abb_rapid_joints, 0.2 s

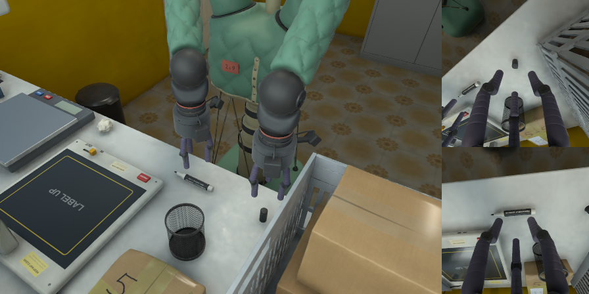R joints -23 69 6 64 -24 52 13, 607 106 96, 0 0 -100, -45 89 0, 51. L joints 13 44 16 70 -26 50 -3, 620 312 116, -1 0 -100, 13 99 0, 51. Torso joints 250. Camera 1089 482 666, -64 -40 -66, -53 85 0
T_ROB_R: MoveAbsJ [-23.5,69.0,5.7,63.5,-23.5,52.4,12.8], vmax, fine, tool0;
T_ROB_R: g_MoveTo 50.6;
T_ROB_L: MoveAbsJ [12.8,43.8,15.7,69.6,-26.2,49.6,-3.1], vmax, fine, tool0;
T_ROB_L: g_MoveTo 50.9;
Set_torso [250.3];

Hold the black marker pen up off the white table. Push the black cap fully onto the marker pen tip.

T_ROB_R: MoveAbsJ [-23.5,71.9,6.0,61.6,-24.0,51.3,11.1], vmax, fine, tool0;
T_ROB_L: MoveAbsJ [13.9,46.5,16.9,68.5,-27.7,46.4,-2.7], vmax, fine, tool0;
